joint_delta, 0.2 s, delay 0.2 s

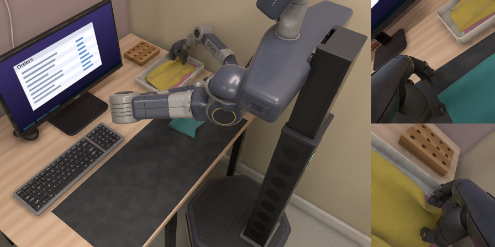R joints 1 32 22 66 4 -60 -25, 617 -303 742, 2 0 -100, 100 -1 2, 45, tips 15 18 124, 24 78 126, 6 78 126, -10 40 67, -22 40 59. L joints 25 75 -123 119 22 -81 114, 370 48 801, 1 -5 -100, -100 0 -1, 39, tips 15 -20 125, 24 -74 126, 6 -74 125, -10 -40 66, -21 -39 60. Torso joints 544. Base. Camera -209 850 1843, 37 -56 -74, -81 -59 4

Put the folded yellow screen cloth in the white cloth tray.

R498487501510504500499517t500487500i500507500m500504500r500501500l500500500 L500500501500501500499501t500500500i500500500m500500500r500500499l500500500 B500500500
